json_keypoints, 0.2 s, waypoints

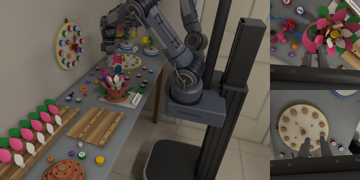R 502 -380 201, 0 -1 -100, -97 -23 0, 25. L 495 68 176, 0 1 -100, -51 86 1, 13. Base. Camera 52 1056 680, 24 -81 -53, -95 -31 4
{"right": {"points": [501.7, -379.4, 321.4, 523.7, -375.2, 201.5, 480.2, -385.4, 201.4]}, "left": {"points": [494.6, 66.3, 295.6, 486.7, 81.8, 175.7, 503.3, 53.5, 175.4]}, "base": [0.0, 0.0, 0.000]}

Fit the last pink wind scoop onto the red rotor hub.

{"right": {"points": [501.4, -377.8, 321.6, 523.4, -374.5, 201.6, 479.9, -384.7, 201.6]}, "left": {"points": [500.4, 24.8, 296.0, 498.8, 35.1, 176.0, 503.6, 15.6, 176.0]}, "base": [-0.1, 0.1, 0.000]}
